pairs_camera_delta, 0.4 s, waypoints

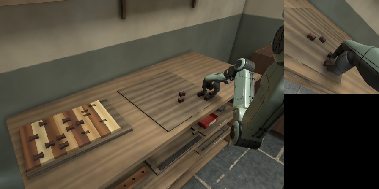R 393 -2 1076, -3 80 59, -61 -49 63, 8, tips 19 37 149, 21 75 150, 8 52 89, -13 48 79. Base. Camera 649, 0 -83 -56

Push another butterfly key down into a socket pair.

position x=+0 y=+8 z=+6 rotation rx=+0.0 ry=+0.1 rz=+0.2 grip=-4 thumb thumb_x=+0 thumb_y=+5 thumb_z=+0 index index_x=+0 index_y=-4 index_z=+0 middle middle_x=+0 middle_y=+0 middle_z=+0 ring ring_x=+0 ring_y=+0 ring_z=+0 | base forward=+0 left=+0 turn_left=+0.0
